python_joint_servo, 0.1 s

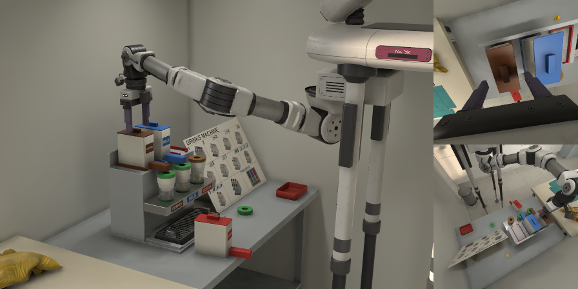R joints -55 107 84 71 75 101 162, 808 180 388, -1 0 -100, 0 -100 0, 78. Torso joints 663. Base. Camera -350 1713 878, 47 -84 -28, -87 -49 0
arm.servo_j([-0.958, 1.874, 1.469, 1.240, 1.308, 1.767, 2.820])
arm.gripper.move(0.078)
torso.move(0.663)
base.move(0.000, 0.000, 0.000)

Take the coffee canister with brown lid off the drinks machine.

arm.servo_j([-0.969, 1.842, 1.487, 1.277, 1.328, 1.732, 2.804])
